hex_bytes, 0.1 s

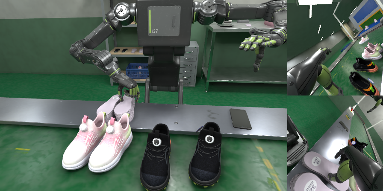R -82 440 804, -2 100 -10, 99 1 -15, 37, tips 15 11 124, 15 82 125, 6 44 75, -10 40 66, -22 39 60. L 354 218 636, -50 77 -39, 62 63 46, 96, tips 15 36 106, 21 -130 107, 4 -130 108, -13 -131 104, -31 -124 84. Camera 513, -1 46 89, 100 3 0

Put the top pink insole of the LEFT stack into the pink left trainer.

7F97D67F28008008009F3800800800800800800800800800800800800800800800800800800800800800000800800800800800800800800800800800800800800800
